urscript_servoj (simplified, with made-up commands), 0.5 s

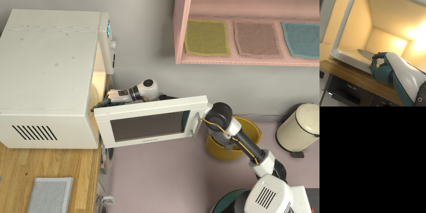R joints -22 145 50 75 40 89, 853 -422 928, 62 37 -70, 74 2 67, 0, tips 33 78 94, 29 110 122, 6 40 64, -10 38 59, -22 37 55. Torso joints 14. Camera 666 146 1933, -4 -51 -86, -100 1 5
servoj([-0.3894, 2.5332, 0.8795, 1.3059, 0.7024, 1.5589])
rq_move(255)
set_thumb([0.033, 0.078, 0.094])
set_index([0.029, 0.110, 0.122])
set_middle([0.006, 0.040, 0.064])
set_ring([-0.010, 0.038, 0.059])
set_little([-0.022, 0.037, 0.055])
set_torso([0.014])

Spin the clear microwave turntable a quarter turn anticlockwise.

servoj([-0.4008, 2.5127, 0.8418, 1.1914, 0.6989, 1.6605])
set_index([0.028, 0.109, 0.122])
set_little([-0.022, 0.038, 0.055])
